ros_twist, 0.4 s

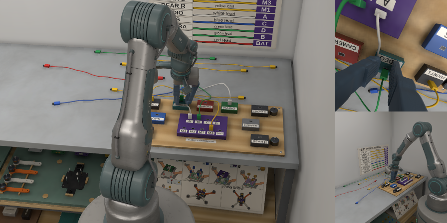R 469 -252 823, 19 1 -98, 26 97 6, 21. Base. Camera -881 94 1964, 74 -17 -65, -24 -97 -3

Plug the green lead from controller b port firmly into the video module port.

twist: {linear: {x: 0.010, y: -0.002, z: 0.009}, angular: {x: 0.14, y: 0.50, z: -0.15}}
gripper: {position: 0.021}
cmd_vel: {linear: {x: 0.000, y: 0.000}, angular: {z: 0.000}}
